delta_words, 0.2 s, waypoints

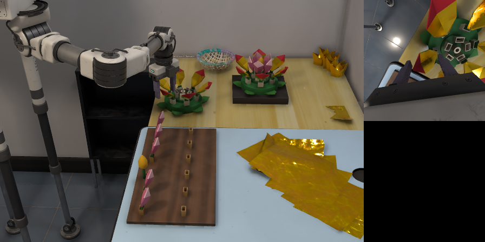R -86 856 1560, 0 100 0, 71 0 70, 67. Base. Camera 942, -1 54 84, 100 3 0

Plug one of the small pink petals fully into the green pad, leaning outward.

R up 20 close 12 B500500500
